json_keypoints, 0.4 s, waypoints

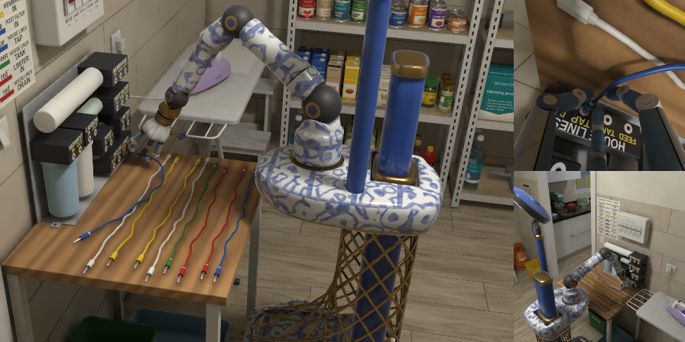R 639 -133 43, 49 -2 -87, 4 100 0, 24, tips 0 -18 147, 15 9 147, -22 10 149. Base. Camera -39 1747 1075, 14 -87 -48, -98 -18 4
{"arm": {"points": [580.6, -130.1, 147.4, 638.1, -154.3, 42.6, 639.8, -110.8, 42.5], "thumb": [0.0, -18.1, 147.0], "index": [15.2, 9.0, 146.9], "middle": [-21.6, 9.7, 148.5]}, "base": [0.0, 0.0, 0.000]}

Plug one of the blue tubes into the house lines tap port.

{"arm": {"points": [562.9, -130.9, 137.6, 636.2, -150.8, 42.7, 635.8, -111.4, 42.2], "thumb": [0.0, -17.9, 147.0], "index": [15.4, 9.4, 147.3], "middle": [-15.4, 8.5, 146.6]}, "base": [0.0, -0.2, 0.000]}
